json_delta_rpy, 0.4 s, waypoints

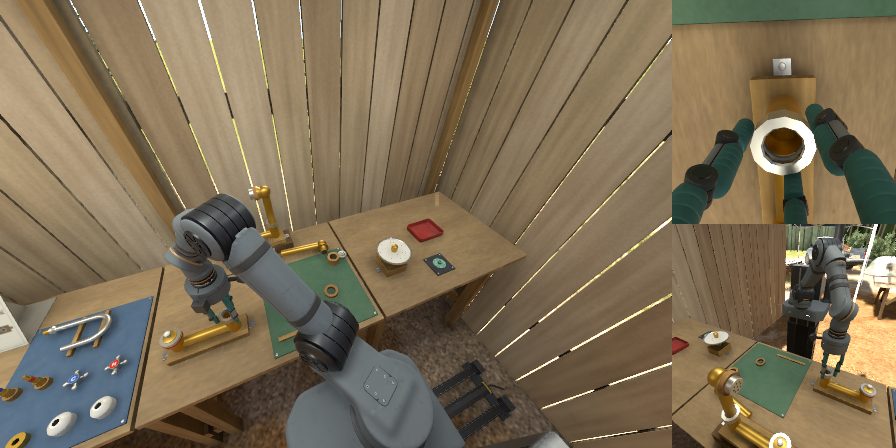R 487 310 107, 0 0 -100, -78 -63 -1, 54. Base. Camera 17 134 810, 69 -31 -66, -41 -91 0

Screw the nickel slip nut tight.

{"arm": {"position": {"x": 0.2, "y": 0.1, "z": 0.0}, "rotation": {"roll": 0.2, "pitch": 0.2, "yaw": -13.0}, "grip": 0.39}}
